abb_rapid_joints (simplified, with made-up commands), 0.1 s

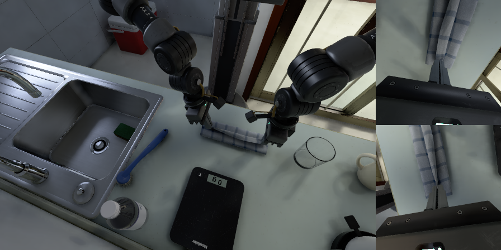R joints 83 4 -109 74 -48 5 71, 549 48 843, 0 38 -93, 100 1 0, 2. L joints 91 27 -120 89 -61 1 63, 546 247 841, 0 0 -100, -100 -1 0, 1. Torso joints 763. Camera 879 106 1379, -48 -20 -85, -34 94 -3
T_ROB_R: MoveAbsJ [82.8,3.6,-109.0,74.0,-48.3,5.4,71.5], v10, fine, tool0;
T_ROB_R: g_MoveTo 2.1;
T_ROB_L: MoveAbsJ [90.9,27.2,-119.5,89.0,-60.8,1.2,62.6], v10, fine, tool0;
T_ROB_L: g_MoveTo 0.9;
Set_torso [763.2];

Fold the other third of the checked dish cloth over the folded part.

T_ROB_R: MoveAbsJ [81.4,3.7,-109.3,74.5,-47.5,4.0,71.2], v150, fine, tool0;
T_ROB_R: g_MoveTo 4.7;
T_ROB_L: MoveAbsJ [89.4,27.4,-119.7,89.4,-60.0,-0.2,62.8], v150, fine, tool0;
T_ROB_L: g_MoveTo 0.0;
